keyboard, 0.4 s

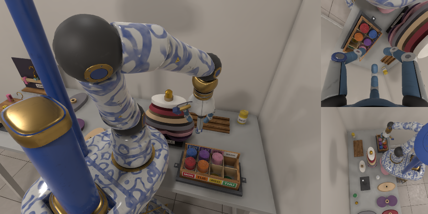R 129 464 524, 3 98 20, 13 -20 97, 49, tips 0 -32 147, 28 16 146, -28 17 147. Base. Camera 740, -1 60 80, 100 2 0

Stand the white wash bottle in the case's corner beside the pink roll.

> a22 r48 w33 e7 x16 thumb 0 3 -1 index -4 -2 -1 middle 3 -2 -1
